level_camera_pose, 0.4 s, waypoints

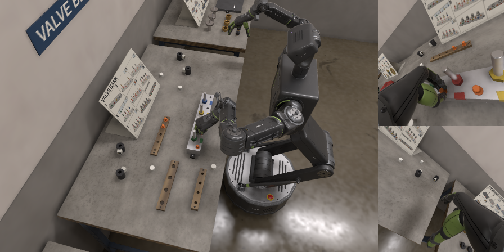R 304 993 1475, 1 100 0, -97 1 24, 96, tips 15 -12 123, 23 106 124, 6 106 125, -10 40 66, -21 39 60. L 59 1145 839, -7 100 -2, 97 7 22, 4, tips 14 -36 123, 24 -53 125, 6 -57 125, -10 -43 56, -22 -42 51. Base. Camera 1212, 0 80 61, 100 1 0
R576748619501600500403501524096t500500500i500500500m500500500r500500500l500500500 L515786460493600498597507522004t500500500i500500500m500500500r500500500l500500500 B500500500

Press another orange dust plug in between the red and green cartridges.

R576748619500600500403500524096i499500500m499500500r500499501 L515788460494600498597506522002t500501500m500499500l501501501
